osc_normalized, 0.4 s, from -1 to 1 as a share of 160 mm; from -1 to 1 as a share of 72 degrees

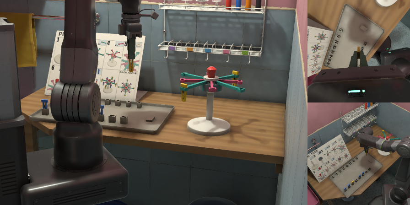R 366 307 247, -1 -2 -100, -14 -99 2, 7. Base. Camera -300 -1207 609, 43 85 -31, 90 -45 1

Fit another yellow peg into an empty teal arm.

[0.583, -0.246, 0.140, -0.004, -0.004, 0.202, 1.00, 0.000, 0.000, 0.000]
